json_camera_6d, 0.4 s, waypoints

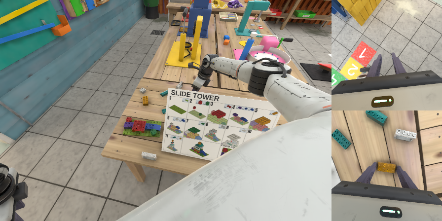R 169 -92 844, -18 54 82, 54 -64 54, 76. L -457 322 413, -34 75 58, -52 -66 55, 37. Base. Head -29 50. Camera 612, 0 -64 -77
{"right": {"position": [0.169, -0.092, 0.844], "rotation": [-0.820, -0.542, 0.181, 0.544, -0.642, 0.541], "gripper": 0.076}, "left": {"position": [-0.457, 0.322, 0.413], "rotation": [-0.787, 0.114, -0.606, -0.518, -0.656, 0.549], "gripper": 0.037}, "base": [0.000, 0.000, 0.000], "head": [-0.502, 0.876]}

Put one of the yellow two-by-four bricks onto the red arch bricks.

{"right": {"position": [0.169, -0.092, 0.844], "rotation": [-0.825, -0.536, 0.181, 0.539, -0.647, 0.540], "gripper": 0.036}, "left": {"position": [-0.456, 0.322, 0.412], "rotation": [-0.787, 0.113, -0.607, -0.518, -0.656, 0.549], "gripper": 0.037}, "base": [0.000, 0.000, 0.000], "head": [-0.502, 0.876]}
